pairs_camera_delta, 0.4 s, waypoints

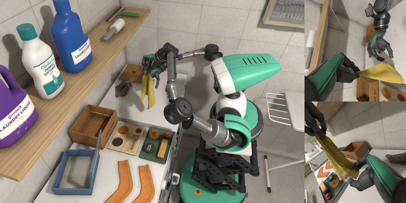R 3 -96 1316, 5 95 -30, -100 4 -4, 30, tips 15 24 124, 23 69 125, 6 70 125, -10 40 66, -21 39 60. L -31 -167 1166, -44 77 46, 44 63 -64, 0, tips 14 -40 125, 23 -49 125, 5 -49 126, -10 -43 56, -22 -42 51. Base. Camera 1043, 0 -71 -70

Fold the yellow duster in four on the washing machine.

R: position x=+0 y=+9 z=-23 rotation rx=-0.1 ry=-0.1 rz=+0.1 grip=+1 thumb thumb_x=+0 thumb_y=+0 thumb_z=+0 index index_x=+0 index_y=+0 index_z=+0 middle middle_x=+0 middle_y=+1 middle_z=+0 ring ring_x=+0 ring_y=+0 ring_z=+0 little little_x=+0 little_y=+0 little_z=+0 | L: position x=+0 y=-1 z=-1 thumb thumb_x=+3 thumb_y=-17 thumb_z=-6 index index_x=-2 index_y=+7 index_z=-3 middle middle_x=+0 middle_y=+9 middle_z=-5 ring ring_x=+0 ring_y=+0 ring_z=+0 little little_x=+1 little_y=+0 little_z=+0
